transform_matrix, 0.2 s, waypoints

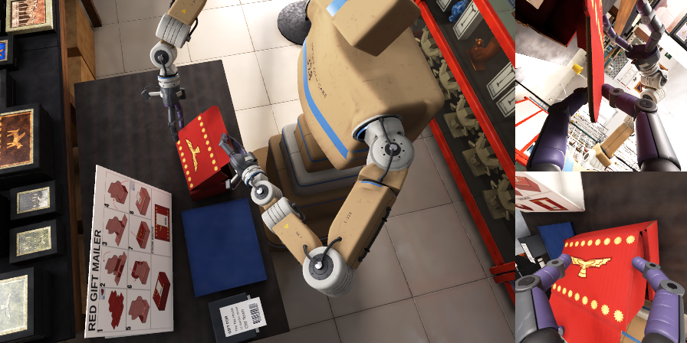R 507 -54 145, 4 59 -81, -21 -79 -58, 80, tips 0 -47 146, 0 49 147. L 372 33 201, 28 -93 -23, 66 1 75, 0, tips 0 6 145, 0 -7 146. Base. Camera 445 562 1191, -13 -37 -92, -97 23 4
right matrix: 0.976 -0.214 0.040 0.507 -0.196 -0.786 0.586 -0.054 -0.094 -0.580 -0.809 0.145; gripper: 0.080; thumb: 0.000 -0.047 0.146; index: 0.000 0.049 0.147
left matrix: 0.699 0.657 0.281 0.372 0.362 0.013 -0.932 0.033 -0.616 0.754 -0.229 0.201; gripper: 0.000; thumb: 0.000 0.006 0.145; index: 0.000 -0.007 0.146
base: 0.000 0.000 0.000

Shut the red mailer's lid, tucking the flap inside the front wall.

right matrix: 0.983 0.181 0.014 0.520 0.141 -0.812 0.567 -0.023 0.113 -0.555 -0.824 0.142; gripper: 0.078; index: 0.000 0.046 0.147
left matrix: 0.700 0.658 0.280 0.371 0.361 0.013 -0.933 0.033 -0.617 0.753 -0.228 0.201; thumb: 0.000 -0.016 0.131; index: 0.000 0.027 0.122
